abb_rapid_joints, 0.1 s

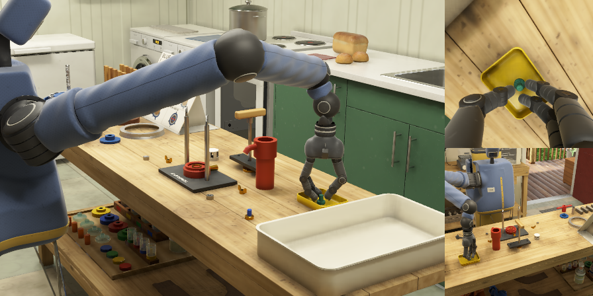R joints 123 40 -132 88 -72 25 -10, 846 -411 35, -1 0 -100, -79 62 1, 11, tips 0 -18 176, 15 21 178, -15 10 175. Torso joints 447. Camera -332 -1966 742, 46 84 -28, 88 -48 0
MoveAbsJ [123.2,40.5,-132.4,87.7,-72.2,25.2,-10.1], vmax, fine, tool0;
g_MoveTo 11.4;
Set_thumb [0.0,-18.5,175.7];
Set_index [15.2,20.8,178.4];
Set_middle [-15.2,10.0,174.8];
Set_torso [447.4];

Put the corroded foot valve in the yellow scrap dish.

MoveAbsJ [125.0,40.7,-131.9,88.2,-74.0,26.1,-10.5], vmax, fine, tool0;
g_MoveTo 36.3;
Set_thumb [0.0,-30.0,175.8];
Set_index [15.2,30.1,178.3];
Set_middle [-15.2,26.1,177.5];
